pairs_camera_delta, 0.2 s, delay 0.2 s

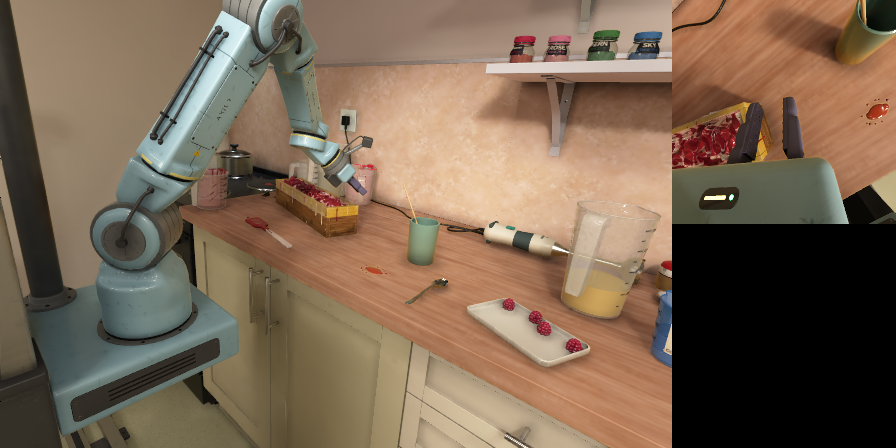R 64 -87 967, 66 61 44, 32 31 -90, 25. Base. Camera 1269, 5 -95 -31

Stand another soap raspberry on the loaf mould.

position x=+50 y=+25 z=-82 rotation rx=-0.5 ry=+9.4 rz=+3.0 | base forward=+0 left=+0 turn_left=+0.0
